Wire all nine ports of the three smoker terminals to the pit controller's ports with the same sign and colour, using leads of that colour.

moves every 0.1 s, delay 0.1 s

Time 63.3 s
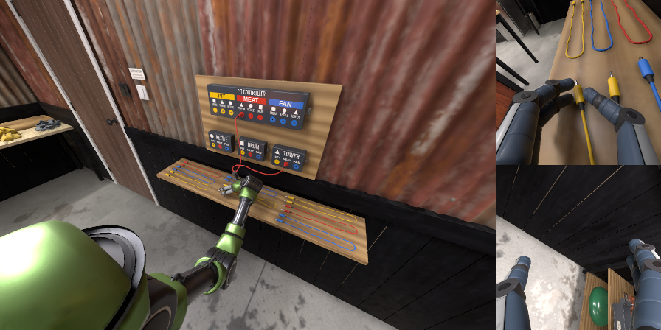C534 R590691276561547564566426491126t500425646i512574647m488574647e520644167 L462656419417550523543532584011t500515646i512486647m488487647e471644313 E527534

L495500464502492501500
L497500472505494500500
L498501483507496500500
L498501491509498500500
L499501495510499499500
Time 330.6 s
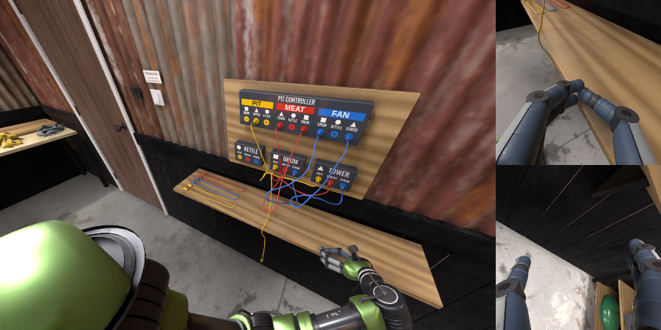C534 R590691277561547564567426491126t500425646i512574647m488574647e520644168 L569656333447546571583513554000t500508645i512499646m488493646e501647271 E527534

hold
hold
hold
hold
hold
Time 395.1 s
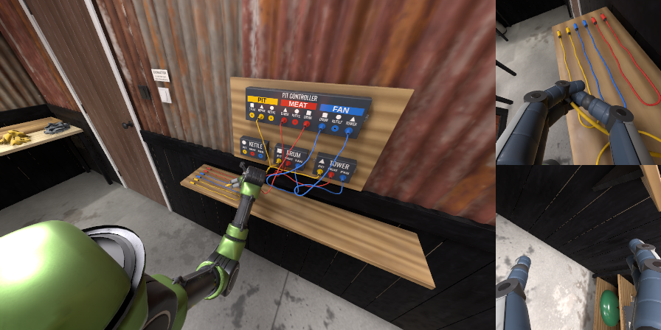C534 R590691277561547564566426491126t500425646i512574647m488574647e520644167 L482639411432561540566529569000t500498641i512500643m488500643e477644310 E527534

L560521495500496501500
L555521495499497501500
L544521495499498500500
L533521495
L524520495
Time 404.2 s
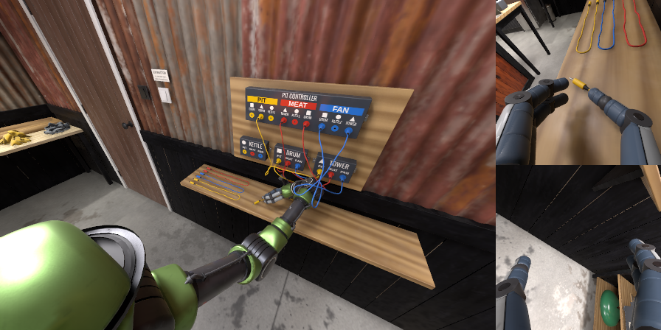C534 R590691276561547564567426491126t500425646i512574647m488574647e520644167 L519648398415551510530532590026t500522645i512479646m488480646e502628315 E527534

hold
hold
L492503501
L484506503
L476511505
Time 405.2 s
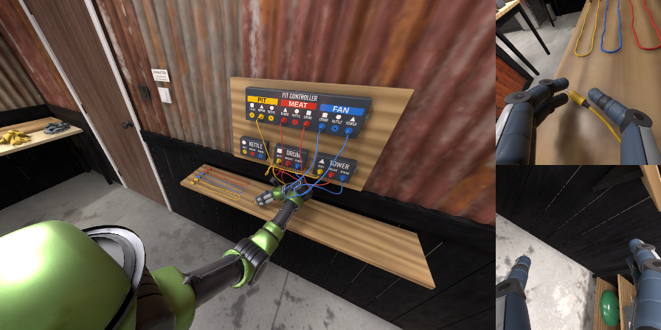C534 R590691276561547564567426491126t500425646i512574647m488574647e520644167 L509654400415551510529532590026t500522645i512479646m488480646e496633314 E527534

hold
hold
hold
hold
Lm500501500
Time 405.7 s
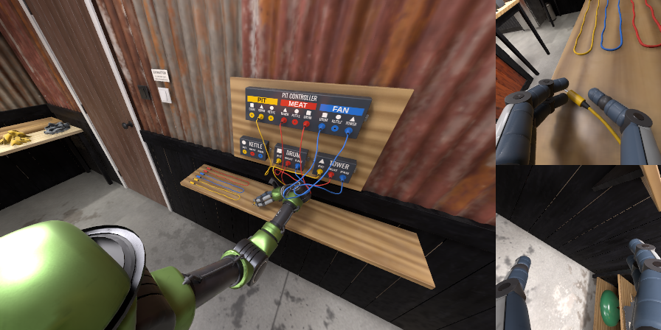C534 R590691276561547564567426491126t500425646i512574647m488574647e520644167 L509655400415551510530532590025t500522645i512479646m488480646e495633314 E527534

Lt500496500i500505500m500505500
hold
Lt500496500i500505500m500505500
Lt500496500i500505500m500505500
Lt500496500i500505500m500505500
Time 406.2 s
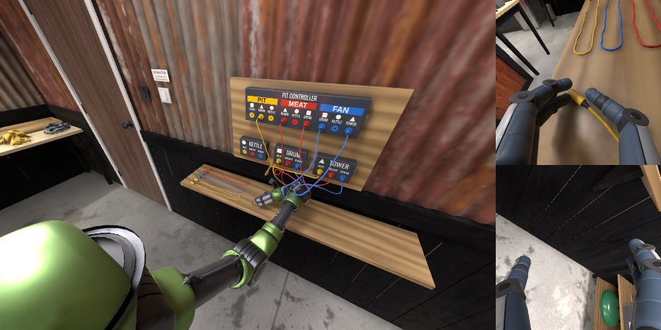C534 R590691276561547564567426491126t500425646i512574647m488574647e520644167 L509655400415551510530532590017t500518645i512484647m488484647e495633314 E527534

Lt500496500i500505500m500505500
Lt500496500i500505500m500505500
Lt500496500i500505500m500505500
Lt500501500i500505500m500500499
Li500505500m500500499
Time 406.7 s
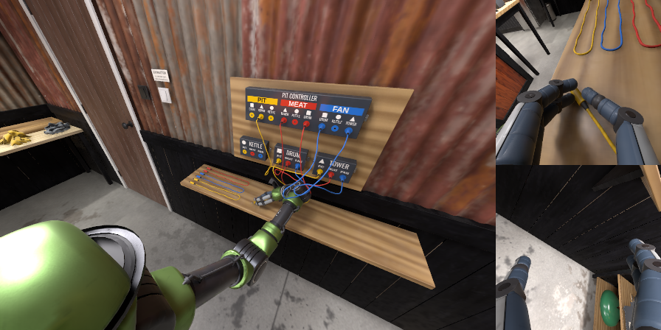C534 R590691276561547564567426491126t500425646i512574647m488574647e520644167 L509655400415551510530532590006t500513646i512491647m488489648e495633314 E527534

Lt500498499i500501499m500504498
Lt500493498i500502498m500507498
Lt500492497i500502498m500507498
Lt500494498m500506498
Lm500506498
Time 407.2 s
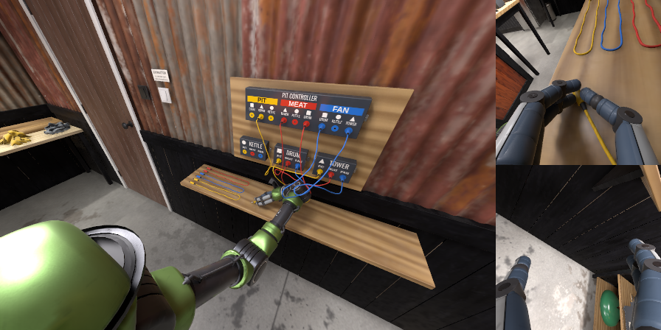C534 R590691277561547564567426491126t500425646i512574647m488574647e520644167 L509655400415551510529532590000t500510644i512495645m488491646e495633314 E527534

hold
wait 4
L498500499500502500500
L497500499500505500500
L495500498500507500500
L494500498500508500500
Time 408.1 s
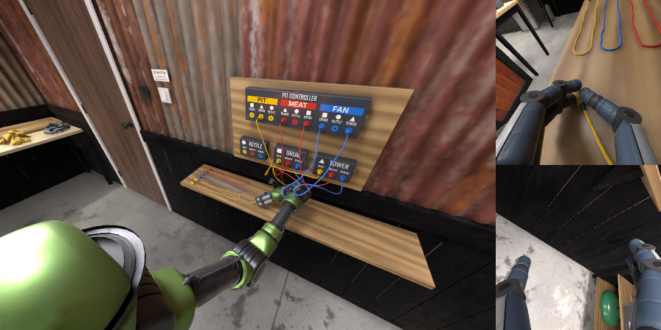C534 R590691276561547564567426491126t500425646i512574647m488574647e520644167 L508655400415551512531532589000t500510644i512496645m488491647e495634313 E527534

L493500498500509500500
L493500499500510500500
L492500499500510501500
L492501498500509501500
L493500498501509501500
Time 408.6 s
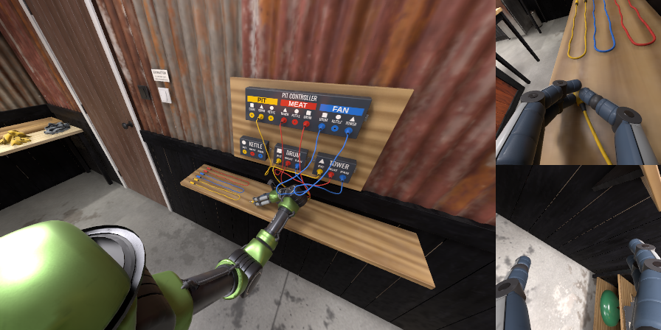C534 R590691277561547564567426491126t500425646i512574647m488574647e520644168 L506655400417551524544532584000t500509644i512496645m488491646e489641307 E527534

L493500498500509500500
L493501499500510500500
L492501499500510500500
L492501498500510500500
L492500498500509500500
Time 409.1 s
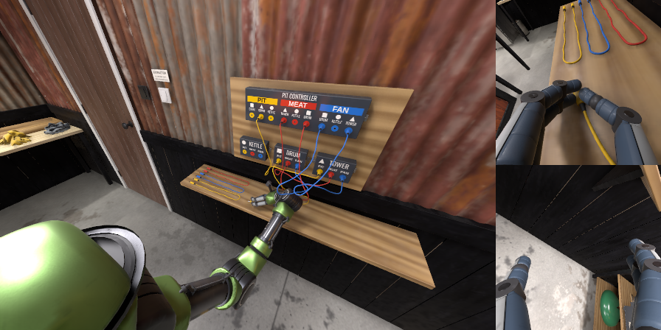C534 R590691277561547564567426491126t500425646i512574647m488574647e520644168 L503655400421550536556532577000t500509644i512496645m488491646e484647302 E527534

L492501498500509500500
L492501499500509501500
L493501499500509501500
L492501499500509501500
L492501499500510500500
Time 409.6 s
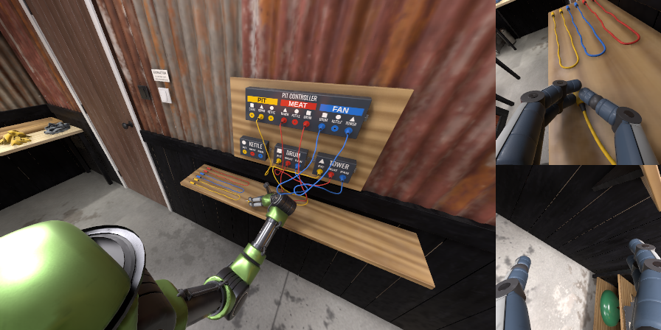C534 R590691277561547564567426491126t500425646i512574647m488574647e520644168 L501655400427550546565533568000t500509644i512496645m488491646e479650298 E527534

L492501498500510500500
L493501498501509500500
L493501498501508500500
hold
L496501500500503500500
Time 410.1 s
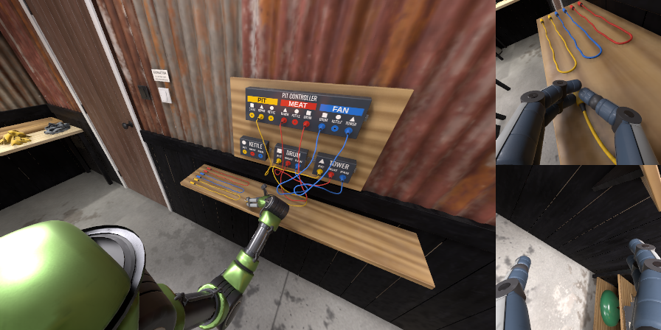C534 R590691277561547564567426491126t500425646i512574647m488574647e520645168 L498655399434549556574532559000t500509644i512496645m488491646e474654293 E527534

L498501500
hold
hold
hold
hold
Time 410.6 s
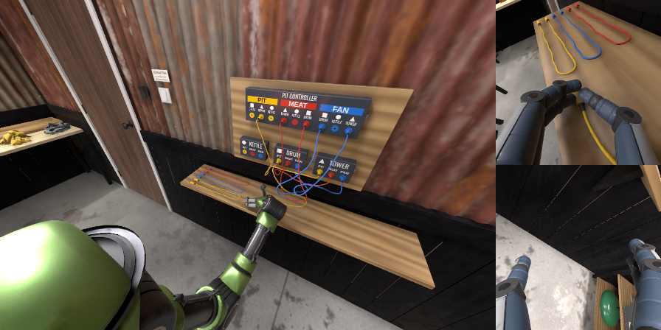C534 R590691277561547564567426491126t500425646i512574647m488574647e520644168 L498655400435549557575532558000t500509644i512496645m488491647e474654293 E527534

hold
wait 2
L499499499
hold
hold
L500500500
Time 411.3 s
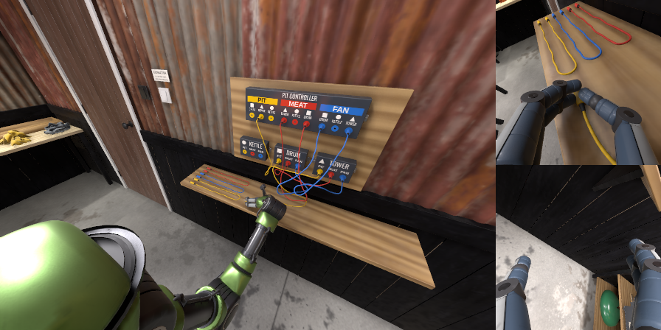C534 R590691277561547564567426491126t500425646i512574647m488574647e520644168 L498655399435549557575532558000t500509644i512496645m488491647e474654293 E527534

L499499499
hold
hold
hold
hold
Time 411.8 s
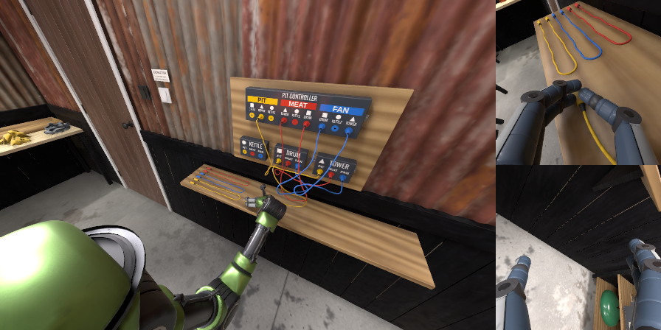C534 R590691277561547564567426491126t500425646i512574647m488574647e520644168 L498655399435549557575532558000t500509644i512496645m488491647e474654293 E527534

L500500500t500498499m500504498
L500501500t500501500i500496501m500501499
L500502500t500505501i500492502m500496500
Lt500506502i500491502m500495500
Lt500506502
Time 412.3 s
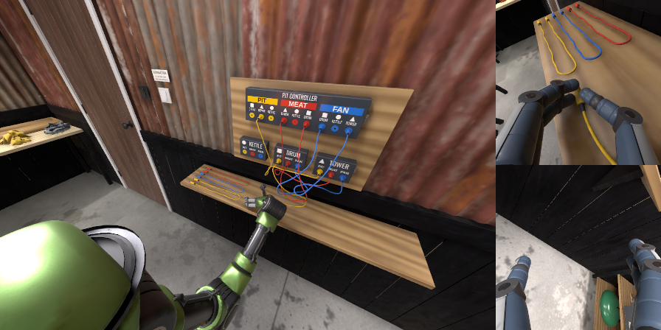C534 R590691277561547564567426491126t500425646i512574647m488574647e520644168 L498656400435549557575532558005t500512644i512491646m488489646e474654293 E527534

hold
L499499498500499500500t500501500
L498499496500496500500
L496499494500493500500
L495499492501491500500
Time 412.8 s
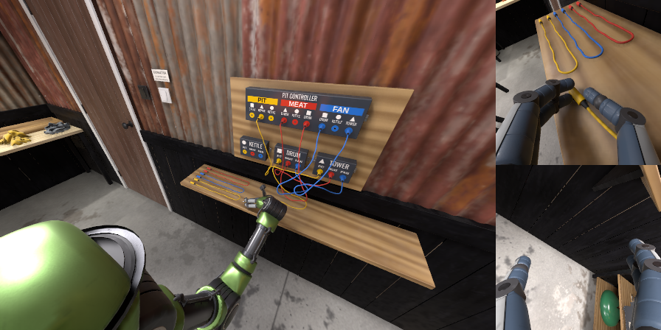C534 R590691277561547564567426491126t500425646i512574647m488574647e520644168 L497656399433549555573532560013t500516646i512486647m488486646e474654293 E527534

L494499492501489500500
L493500491501489500500
L493499491501489500500
L493500491501489500500
L493500491501489500500
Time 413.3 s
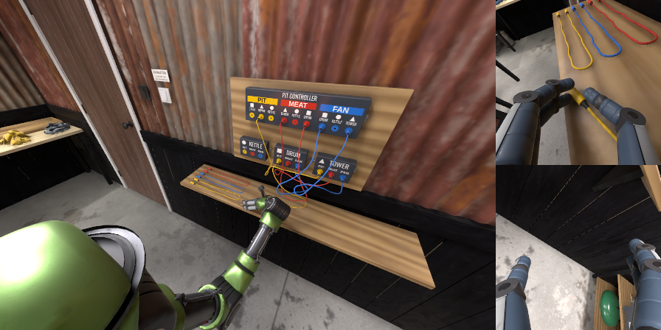C534 R590691277561547564567426491126t500425646i512574647m488574647e520644168 L494656395425549544562531572013t500516646i512486647m488486646e476653294 E527534

L494500492502489500500
L495500493503492499500
L496500494505495498500
L497500495507498497500
L498500496508500497500t500499500
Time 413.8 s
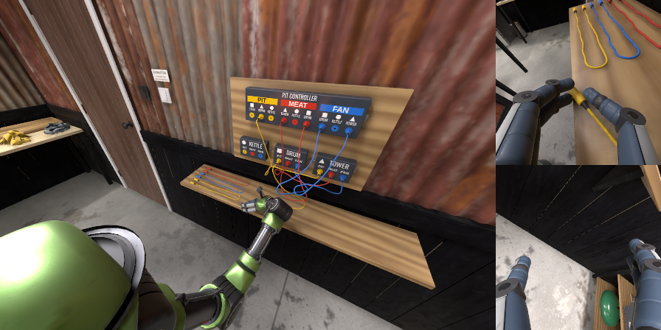C534 R590691277561547564567426491126t500425646i512574647m488574647e520644168 L492656392421548538554527579013t500516646i512486647m488486646e476653294 E527534

L498501497509500497500
L498501497509500497500
L498501497509500497500
L498501497508501497500
L499500497506501498500
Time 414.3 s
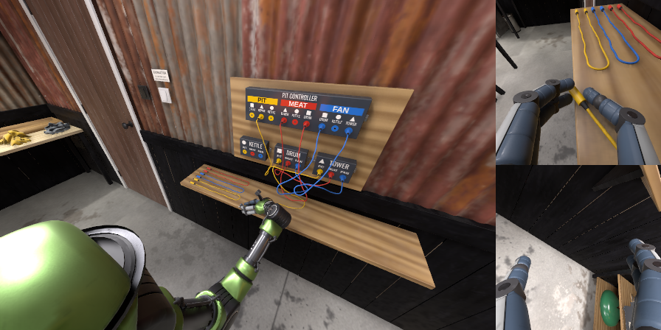C534 R590691277561547564567426491126t500425646i512574647m488574647e520644168 L492657391423546544556513582012t500515646i512486647m488486647e473655288 E527534

hold
hold
hold
L500499500500497500500t500502500i500498500m500499500
L500499499500494500500
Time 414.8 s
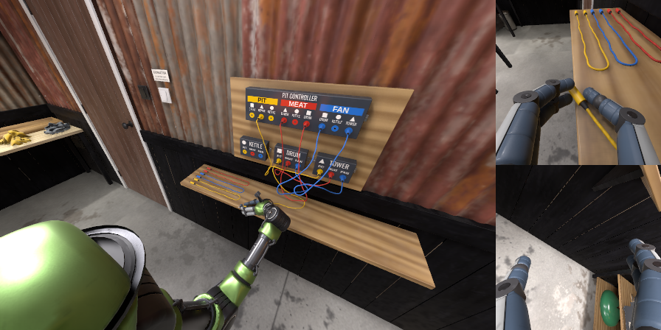C534 R590691277561547564567426491126t500425646i512574647m488574647e520644168 L492657391424546546556511582013t500515646i512486647m488485647e472656288 E527534

L501499500499492500500
L501499500499491500500
L501499500499491500500
L500499499500491500500
L501499499500491500500
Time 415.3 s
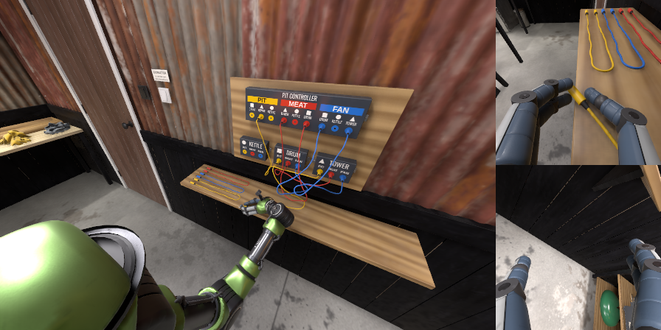C534 R590691277561547564567426491126t500425646i512574647m488574647e520644168 L492657391419546535545511589015t500517646i512484647m488485647e476653292 E527534

L501499499500491500500
L501499500499491500500
L500499500499491501500
L500499500499491500500
L500499500500492500500
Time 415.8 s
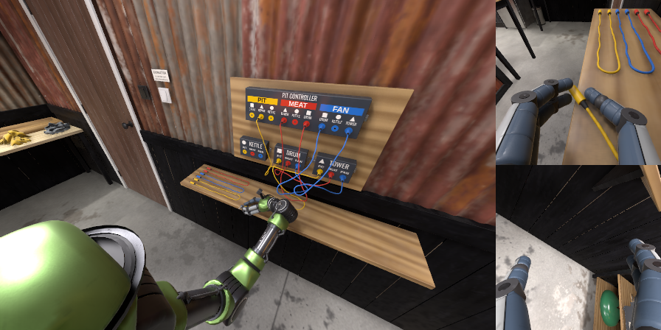C534 R590691277561547564567426491126t500425646i512574647m488574647e520644168 L492657391415546524533512593015t500517646i512484647m488485647e480651296 E527534

hold
hold
L500499499500499500500
hold
hold
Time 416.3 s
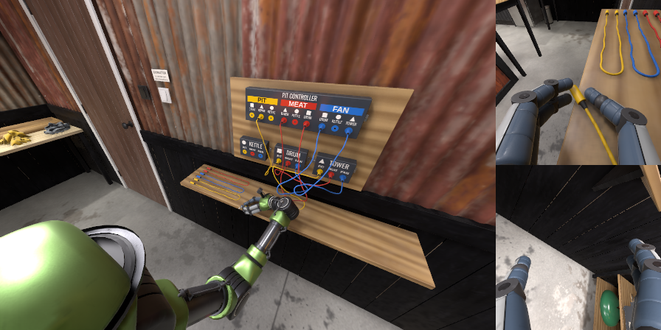C534 R590691277561547564567426491126t500425646i512574647m488574647e520644168 L493656391413546519528512595015t500517646i512484647m488485647e482649299 E527534

Lt500496500i500505500m500504500
Lt500495500m500505500
Lt500495500i500506500m500505500
Lt500499500i500506500m500502500
Li500506500m500500499
